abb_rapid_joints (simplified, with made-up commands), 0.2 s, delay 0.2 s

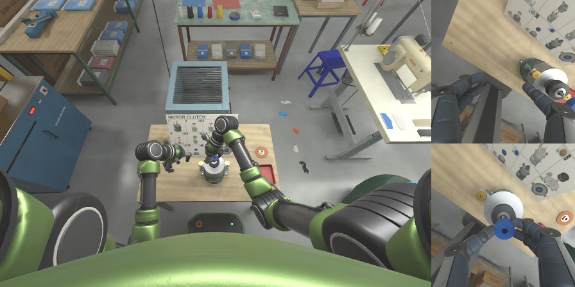R joints -24 8 93 40 -112 81, 427 8 1018, 0 0 -100, 71 -71 0, 23, tips 0 -19 144, 12 20 146, -12 22 146. L joints 3 -17 122 35 -85 120, 386 175 1037, 0 0 -100, 50 -87 0, 66, tips 0 42 145, 12 -41 147, -12 -41 147. Torso joints 838. Base. Head 0 63. Camera 96 1 1824, 45 0 -89, 0 -100 0
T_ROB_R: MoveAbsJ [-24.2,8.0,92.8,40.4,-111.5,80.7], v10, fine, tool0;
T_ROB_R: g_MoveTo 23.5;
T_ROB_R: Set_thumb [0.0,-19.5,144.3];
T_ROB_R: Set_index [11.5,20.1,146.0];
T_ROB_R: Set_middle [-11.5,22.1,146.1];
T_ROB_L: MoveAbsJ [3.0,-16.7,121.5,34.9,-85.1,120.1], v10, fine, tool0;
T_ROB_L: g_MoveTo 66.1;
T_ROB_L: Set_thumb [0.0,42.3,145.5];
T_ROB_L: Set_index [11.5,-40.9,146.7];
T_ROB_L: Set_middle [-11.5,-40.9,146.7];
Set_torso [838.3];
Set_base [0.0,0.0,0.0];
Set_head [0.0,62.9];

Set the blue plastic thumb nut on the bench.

T_ROB_R: MoveAbsJ [-16.4,-5.0,109.4,41.7,-109.6,88.9], v400, fine, tool0;
T_ROB_R: g_MoveTo 8.6;
T_ROB_R: Set_thumb [0.0,-3.5,138.3];
T_ROB_R: Set_index [11.5,7.6,141.5];
T_ROB_R: Set_middle [-11.5,7.6,141.6];
T_ROB_L: MoveAbsJ [-16.4,-10.8,115.9,27.2,-75.4,136.4], v400, fine, tool0;
T_ROB_L: Set_thumb [0.0,42.4,145.7];
T_ROB_L: Set_index [11.5,-41.3,146.9];
T_ROB_L: Set_middle [-11.5,-41.3,146.9];
Set_base [0.2,-0.2,0.0];
